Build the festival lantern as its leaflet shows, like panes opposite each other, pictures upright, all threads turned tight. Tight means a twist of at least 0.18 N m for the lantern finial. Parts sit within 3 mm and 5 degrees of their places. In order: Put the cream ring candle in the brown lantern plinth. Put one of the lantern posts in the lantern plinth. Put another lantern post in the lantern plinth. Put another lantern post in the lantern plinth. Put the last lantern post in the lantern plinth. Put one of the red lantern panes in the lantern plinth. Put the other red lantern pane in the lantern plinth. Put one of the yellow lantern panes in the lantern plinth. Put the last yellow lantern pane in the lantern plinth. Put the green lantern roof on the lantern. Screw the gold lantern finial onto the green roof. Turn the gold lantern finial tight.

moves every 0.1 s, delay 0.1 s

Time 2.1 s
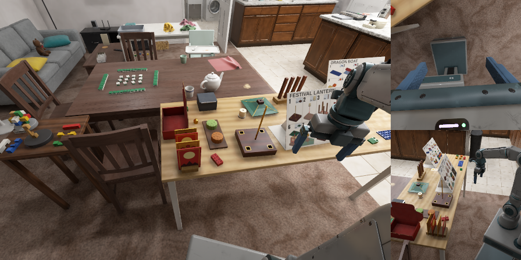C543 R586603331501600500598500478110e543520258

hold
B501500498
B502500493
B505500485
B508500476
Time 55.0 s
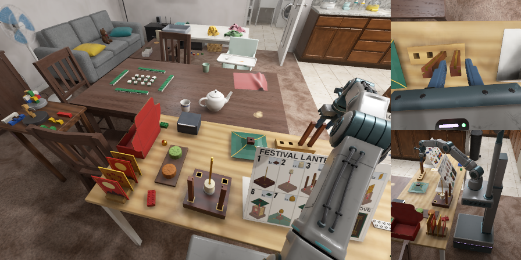C543 R647641403503598518599500486034e593572323

hold
R500500500500500500466
hold
hold
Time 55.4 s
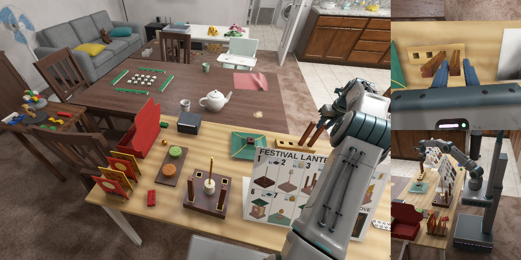C543 R647641403503598518599500486018e593572323

hold
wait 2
R500486500
R499474502500501500500
R495468511500506500500
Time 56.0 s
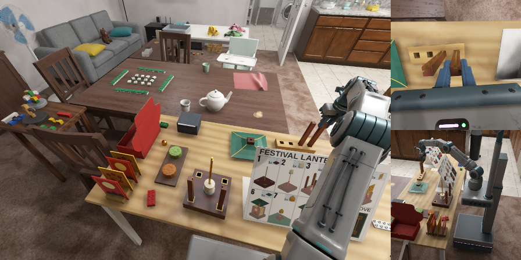C543 R647636403503598518599500485018e593571322

R489473522499513500500
R477484531499522500500
R465493533499529500500
R453496523500530500500
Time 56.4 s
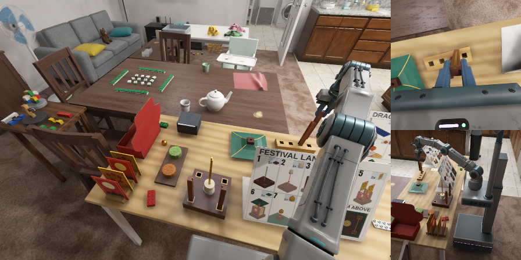C543 R638628414508598516591499458018e587579331

R448495510500528500500
R444492494500525500500
R441492483499524500500
R439492477499522500500
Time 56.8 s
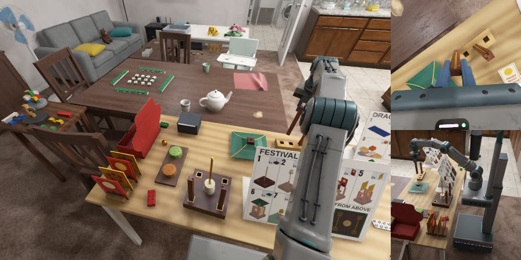C543 R616626413513598512568500427018e569560328

R438492474499521500500
R439492473499521500500
R440493473499521500500
R440492473499521500500
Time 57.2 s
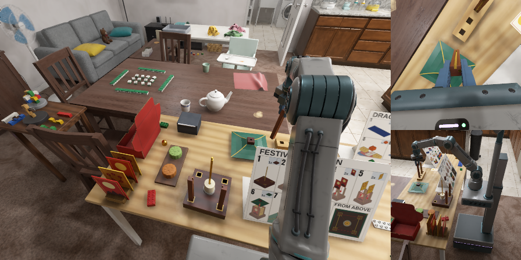C543 R591622403517598508543500410018e550544318

R440492473499521501500
R440492473499521501500
R440492473499521500500
R439492473499521499500
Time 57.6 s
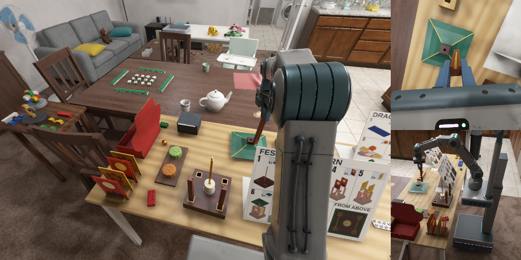C543 R566619391518598503514500401018e537536308

R439492473500521500500
R440493472500520500500
R441495471499518500500
R440497470499514500500
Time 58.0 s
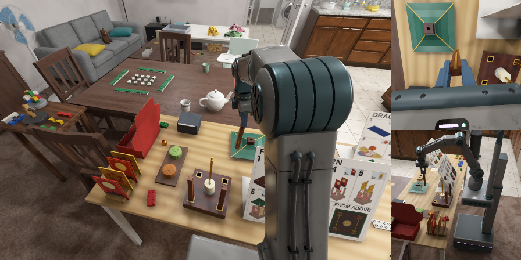C543 R541617380518598498486501401018e527531298

R441499470500511500500
R442500468500509500500
R443503467499506500500
R445507468499503500500
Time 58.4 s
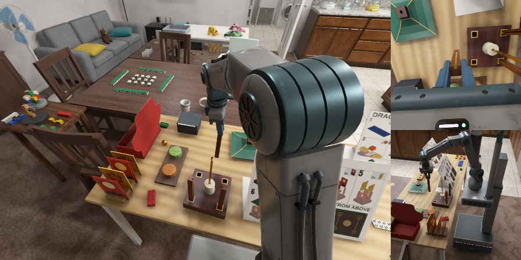C543 R516617367518598496473501404018e522528289

R450512470
R465517479
R483523490
R496519498
